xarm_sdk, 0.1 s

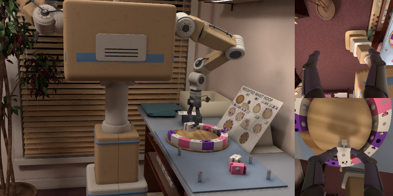R 189 -430 875, 1 0 -100, -99 -13 -1, 28, tips 0 -22 145, 0 22 145. L 298 279 1289, 0 0 -100, 0 -100 0, 126, tips 0 75 146, 0 -74 147. Base. Camera -1326 162 1390, 95 -21 -23, -21 -98 4
right.set_servo_cartesian([189.4, -429.8, 875.4, -179.3, 0.1, -82.7])
right.set_gripper_position(189)
right.move_thumb(0.0, -22.4, 144.7)
right.move_index(0.0, 22.2, 145.3)
left.set_servo_cartesian([297.5, 279.4, 1288.5, -180.0, 0.1, 0.0])
left.set_gripper_position(850)
left.move_thumb(0.0, 74.6, 146.0)
left.move_index(0.0, -74.0, 146.6)
base.move(0.0, 0.0, 0.0)

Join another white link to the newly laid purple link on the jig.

right.set_servo_cartesian([253.2, -430.1, 875.1, -179.5, -0.1, -79.9])
right.set_gripper_position(91)
right.move_thumb(0.0, 9.1, 128.7)
right.move_index(0.0, -23.8, 117.5)
left.set_servo_cartesian([297.5, 279.5, 1288.4, -180.1, 0.1, 0.0])
